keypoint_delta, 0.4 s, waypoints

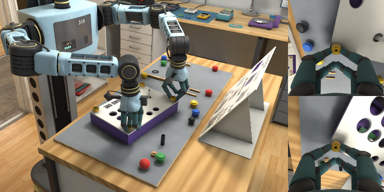R -17 597 784, 8 100 -2, 22 0 98, 16, tips 19 -16 130, 19 16 130, -19 5 126, -19 -5 125. L 149 597 1010, 4 100 8, -89 0 45, 16, tips 19 16 129, 19 -16 130, -19 -5 126, -19 4 126. Base. Camera 679, 2 52 86, 100 -3 0

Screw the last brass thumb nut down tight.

R499498500504501513498500485t500530484i497457466m500470476r500529477 L503498495535500490485500482t499471483i500544467m500532475r500469475 B500500500
